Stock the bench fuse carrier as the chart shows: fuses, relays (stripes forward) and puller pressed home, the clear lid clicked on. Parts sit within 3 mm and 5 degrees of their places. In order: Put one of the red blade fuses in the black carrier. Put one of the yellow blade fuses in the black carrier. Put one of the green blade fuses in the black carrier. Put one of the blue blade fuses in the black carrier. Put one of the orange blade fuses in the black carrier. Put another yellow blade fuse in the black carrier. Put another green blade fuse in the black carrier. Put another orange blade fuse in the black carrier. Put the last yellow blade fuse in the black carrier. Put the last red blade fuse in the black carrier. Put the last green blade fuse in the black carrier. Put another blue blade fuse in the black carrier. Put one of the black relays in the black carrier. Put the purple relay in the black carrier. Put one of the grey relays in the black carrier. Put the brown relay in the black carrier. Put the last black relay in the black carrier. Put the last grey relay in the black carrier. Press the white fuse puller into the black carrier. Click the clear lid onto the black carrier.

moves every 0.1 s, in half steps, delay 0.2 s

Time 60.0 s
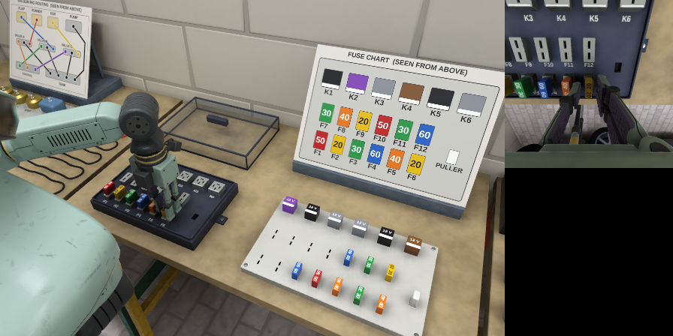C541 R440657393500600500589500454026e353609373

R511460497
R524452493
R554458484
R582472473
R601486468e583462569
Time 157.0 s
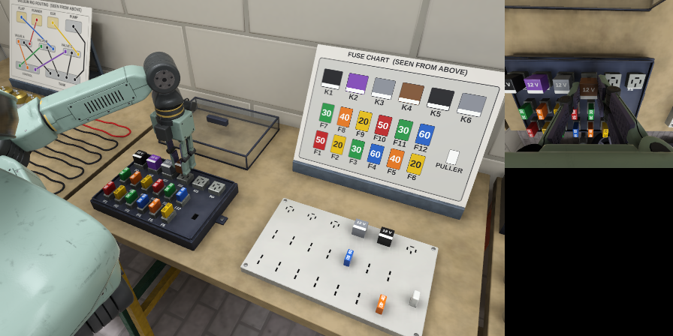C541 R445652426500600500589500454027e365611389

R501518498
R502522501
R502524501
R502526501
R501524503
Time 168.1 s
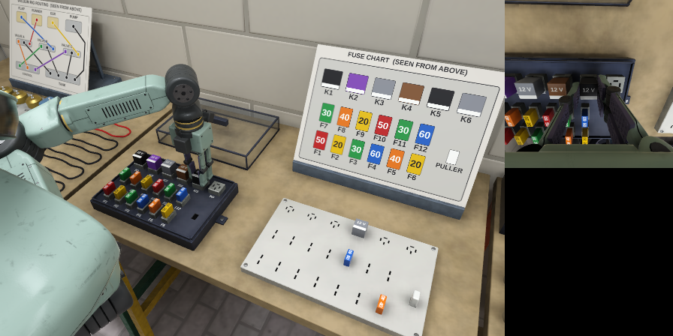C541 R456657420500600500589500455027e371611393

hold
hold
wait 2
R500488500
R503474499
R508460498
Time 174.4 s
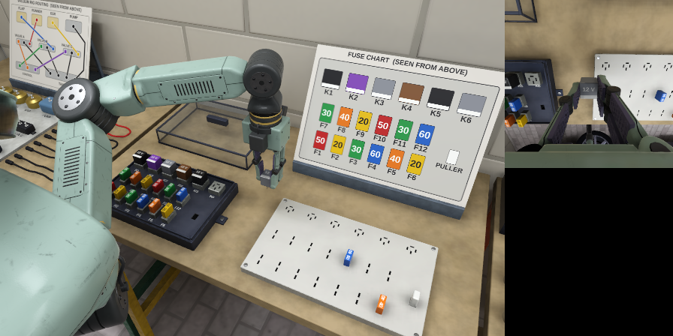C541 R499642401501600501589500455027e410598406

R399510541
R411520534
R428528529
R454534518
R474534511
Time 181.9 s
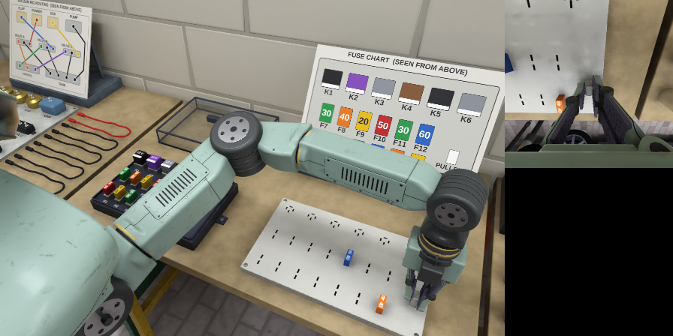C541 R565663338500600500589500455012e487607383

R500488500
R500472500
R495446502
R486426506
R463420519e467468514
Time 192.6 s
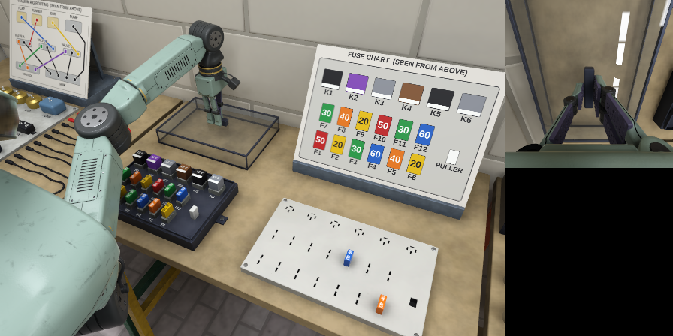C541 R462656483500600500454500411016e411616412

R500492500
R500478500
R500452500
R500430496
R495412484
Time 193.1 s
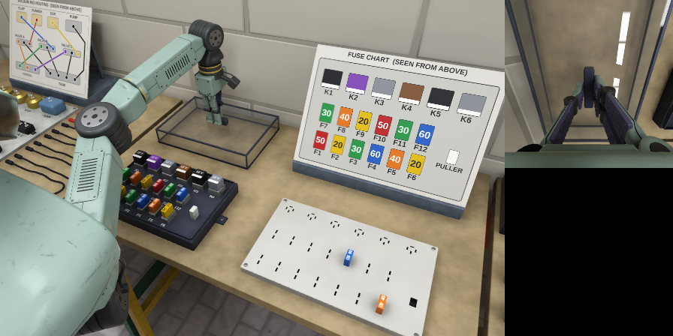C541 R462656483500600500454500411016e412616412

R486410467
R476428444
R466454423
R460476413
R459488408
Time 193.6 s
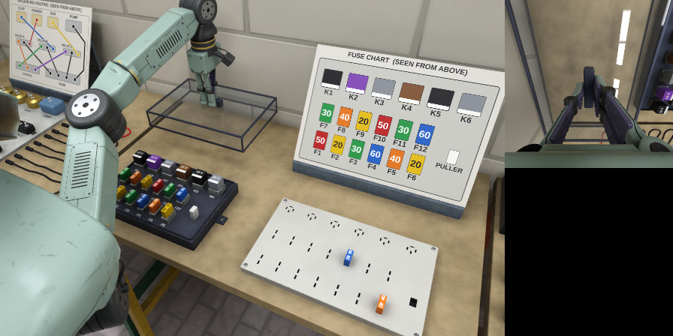C541 R460635476500600501454500411016e409606408

R459496403e405484454
R459500403e409478445
R459498403
R459498403
R459498403
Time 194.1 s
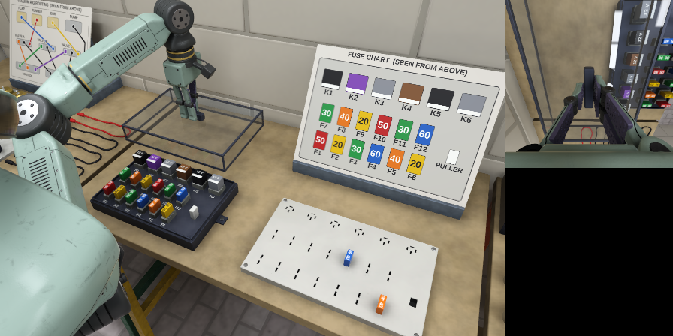C541 R449632453500600501454501411016e384602398

R459500403
R459502406
R460510409
R468526424
R476542442
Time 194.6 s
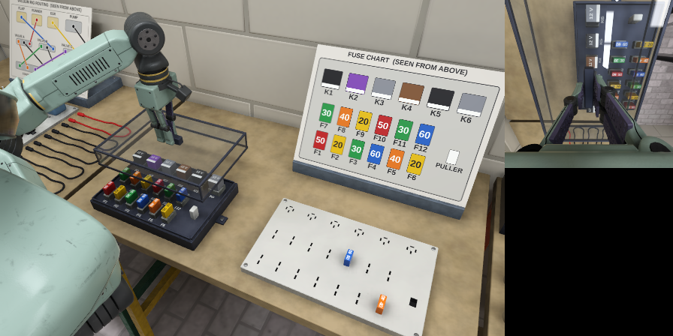C541 R438633428500600501454501411016e365602384

R486546467e471522478
R492540485e482504479
R498526495e492488482
R501514498e497484485
R500504500e500486491
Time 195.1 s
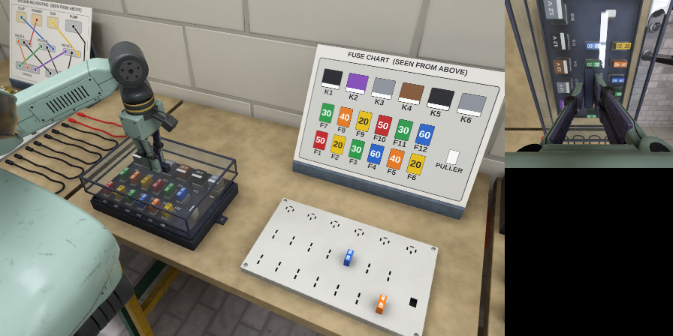C541 R433642415500600500454500411016e356606376

hold
hold
R500498500
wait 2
R500502500
R500506500
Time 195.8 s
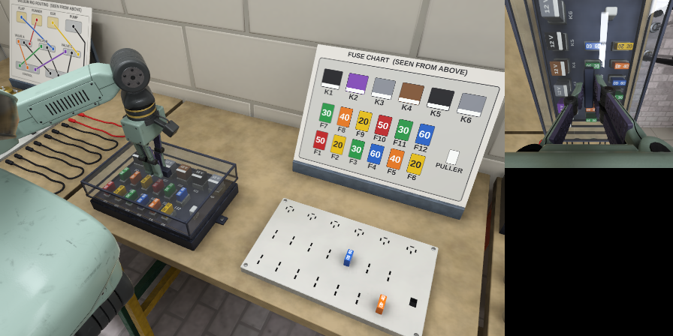C541 R433645415500600500454500411016e355604374

R500510500
R500512500
R500516500
R500518500
R500518500
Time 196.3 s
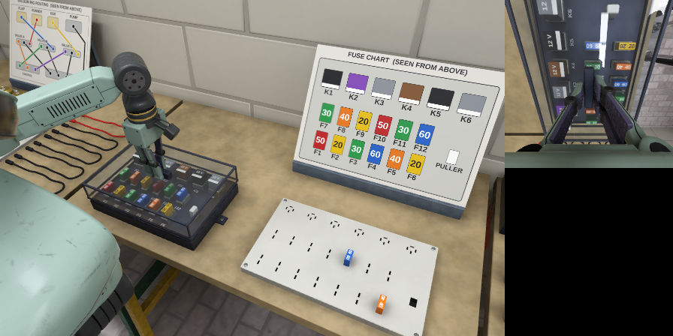C541 R433647415499600500454500411016e355605374

R500524500
R500526500
hold
R500514500
R500502500
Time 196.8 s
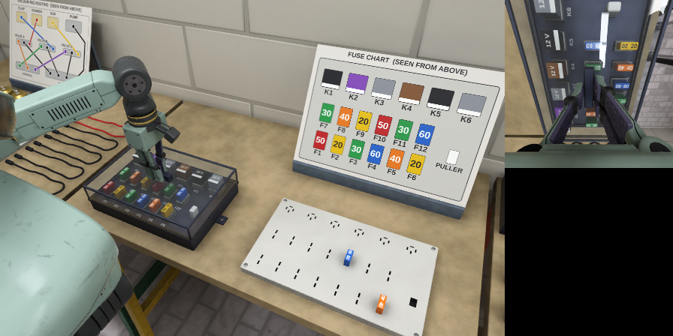C541 R433649415500600501454500411016e355606374

R500500500
hold
hold
R500502500498498499512
hold
R500500500
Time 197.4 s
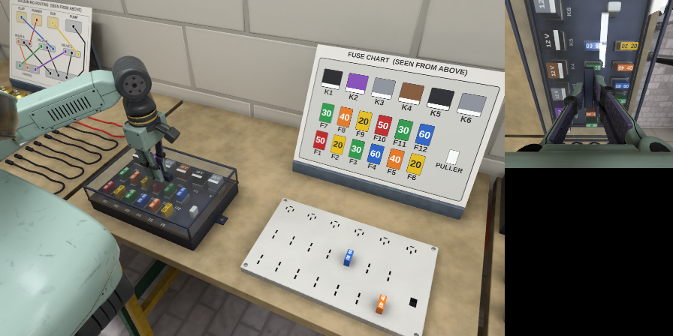C541 R433649415500600500454500411016e355606374

hold
R500492500500500500532
R500480500
R500458500
R500432500
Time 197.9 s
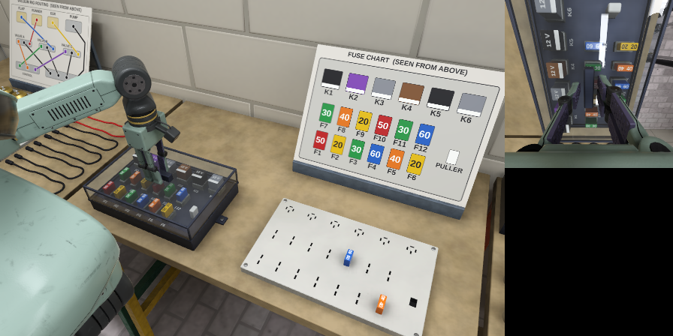C541 R433648415500600500455500411031e355606374

R500420500
R500422500
R500442500e514486508
R502462501
R502480501
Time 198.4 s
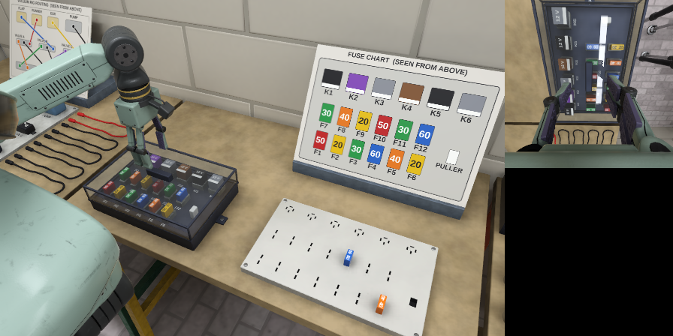C541 R433632415500600500455500411060e358599373

hold
hold
hold
hold
hold
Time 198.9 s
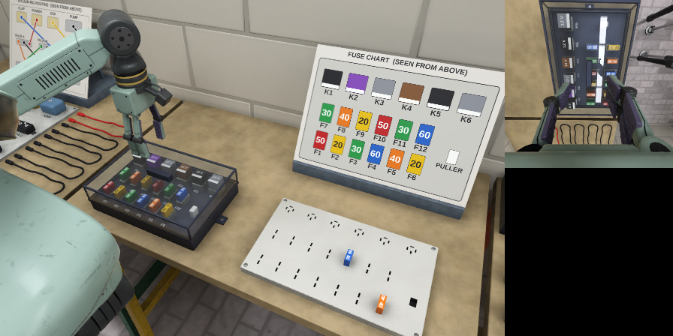C541 R433626415500600500455500411060e359598374

hold
hold
hold
hold
hold
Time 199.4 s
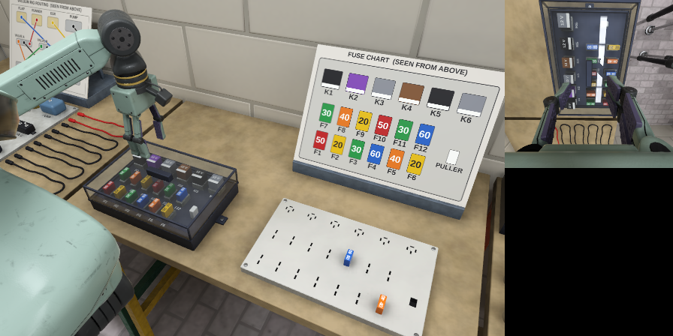C541 R433626415500600500455500411060e359598374

hold
hold
hold
hold
hold
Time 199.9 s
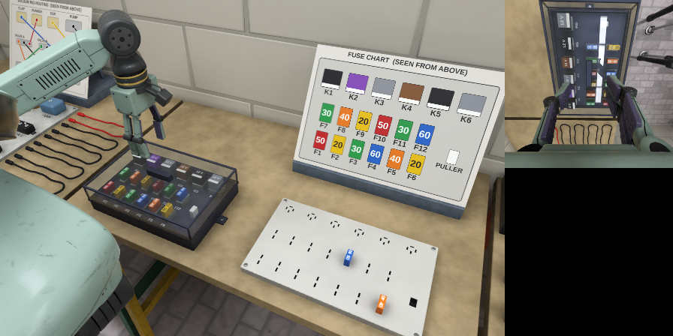C541 R433626415500600500455500411060e359598374

done
